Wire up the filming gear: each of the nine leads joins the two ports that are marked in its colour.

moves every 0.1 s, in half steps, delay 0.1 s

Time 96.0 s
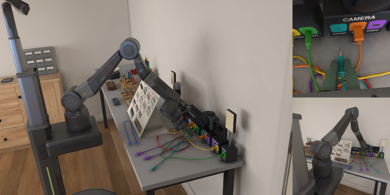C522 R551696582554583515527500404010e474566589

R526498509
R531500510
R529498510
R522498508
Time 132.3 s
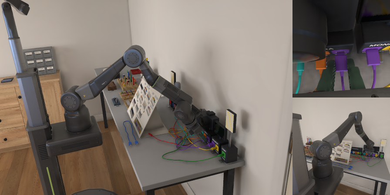C522 R567695568552584514527499404020e480575583

hold
hold
R513498503
R520498506
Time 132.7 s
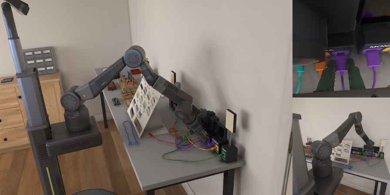C522 R568695568551585514527499404020e480576583

R524498507
R526498507
R524498507
hold
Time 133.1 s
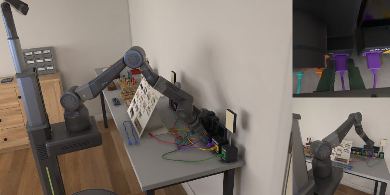C522 R569695568550585514527499404020e481577583

hold
R509496502
R498496498
R494496499
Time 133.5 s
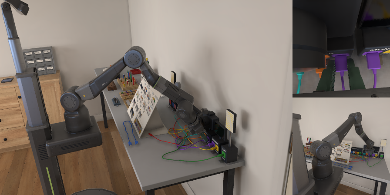C522 R569695568551585514527499404020e480577584

hold
hold
R496496501500500500510
hold
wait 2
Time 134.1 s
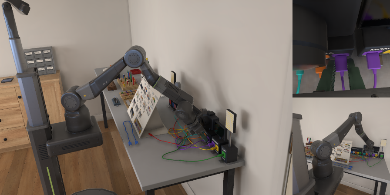C522 R569696568552584514527499404020e480576583

hold
hold
R498494500
R494474499
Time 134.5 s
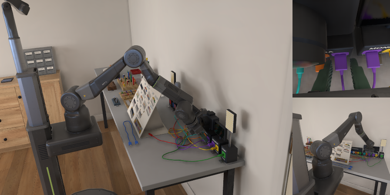C522 R568695568552584514527499404030e480575583

R492456490498500502500
R496458452496500511500
R500468414494500522500
R488456415493502532500
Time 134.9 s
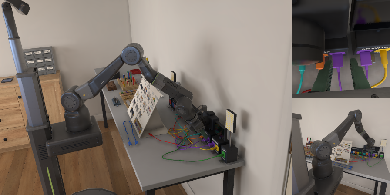C522 R568688564549586513527498404030e477572582

R468432447491502537500
R451418498489500537500
R440416535489500535500
R444426553492500528500
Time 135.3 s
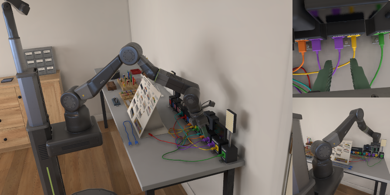C522 R562676552526596507527500404030e475569579

R454440553494500522500
R466458540497500513500
R477472527499498506500
R487484515
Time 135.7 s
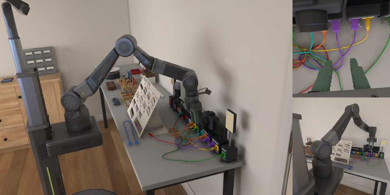C522 R553663562510599502526499404030e469561587

R493494508500500502500
hold
hold
hold
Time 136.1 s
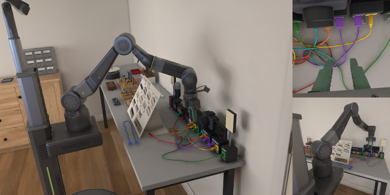C522 R551662563509600502527500404030e468559587

B500506500
B501517500
B502529501
B503540501
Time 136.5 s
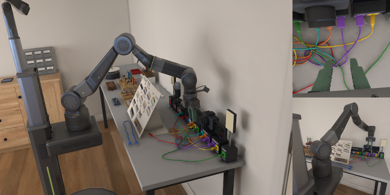C522 R551662565509600503527500404030e467559590

B504549501
B504557501
B504562502
B504565502
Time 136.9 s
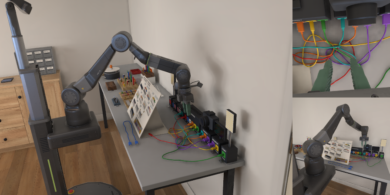C522 R546662587509600503527500404030e462559610

B505565502
B505564501
B504560501
B503554501
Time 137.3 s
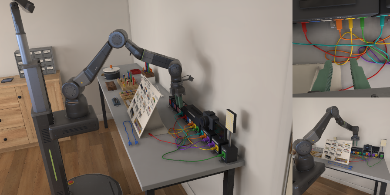C522 R538661615509600503528500404030e455559638

B503547501
B503537501
B502526501
B501515501
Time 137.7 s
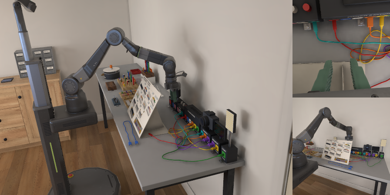C522 R533661636509600502528500404030e449559658

hold
hold
hold
hold
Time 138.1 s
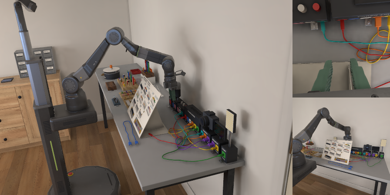C522 R532661639509600502528500404030e448559662

hold
R511498485500492498492
R525500464502480498500
R532506440501464496500
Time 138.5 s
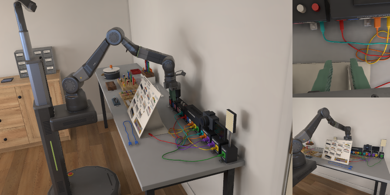C522 R533661638509600503530500405030e449560661

R533510425503448493500
R522514422505438493500
R508516423505434493500
R493518428507432492500
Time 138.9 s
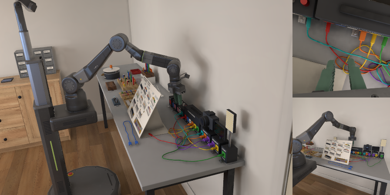C522 R540664623510599509562501421022e455569651

R482522434507432492500
R469526439509432494500
R458528446513432495500
R447528452515432495500
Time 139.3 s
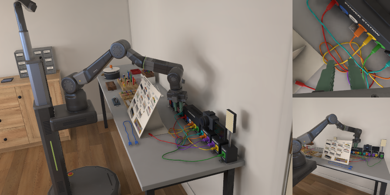C522 R536669608508598519592500461022e456577640

R439528456516432497500
R430532462516432501500
R423534467519432502500
R415538473519434504500
